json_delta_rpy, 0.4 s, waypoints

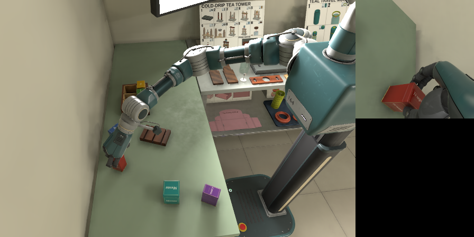R 707 -51 65, 30 -17 -94, 49 87 0, 35, tips 15 23 124, 24 73 125, 7 73 125, -10 40 62, -21 40 56. Base. Camera 544 430 787, -10 -66 -74, -99 15 0

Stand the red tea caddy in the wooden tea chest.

{"arm": {"position": {"x": 0.4, "y": -0.3, "z": 4.7}, "grip": 0.21, "thumb": {"thumb_x": 1.0, "thumb_y": 15.5, "thumb_z": -3.9}, "index": {"index_x": -1.0, "index_y": -8.7, "index_z": -1.9}, "middle": {"middle_x": -0.2, "middle_y": -8.7, "middle_z": -2.0}, "ring": {"ring_x": 0.1, "ring_y": 1.1, "ring_z": -5.4}, "little": {"little_x": 0.3, "little_y": 0.7, "little_z": -3.5}}, "base": {"forward": 0.1, "left": 0.0, "turn_left": 0.0}}
